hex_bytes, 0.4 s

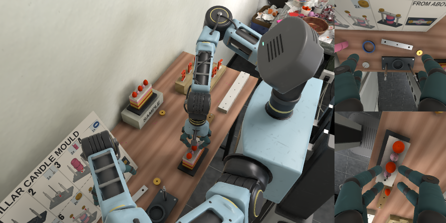R 76 870 556, 0 100 0, -98 0 19, 28, tips 19 -22 131, 19 22 131, -19 22 131, -19 -21 131. L -180 770 339, 0 100 0, 52 0 86, 112, tips 19 66 131, 19 -66 131, -19 -66 131, -19 66 131. Base. Camera 974, -3 78 63, 100 3 0

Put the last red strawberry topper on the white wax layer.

72080C6E38007FF81BC0A800800800800800800800800800800800800800800800800800800000800800800800800800800800800800800800800800800
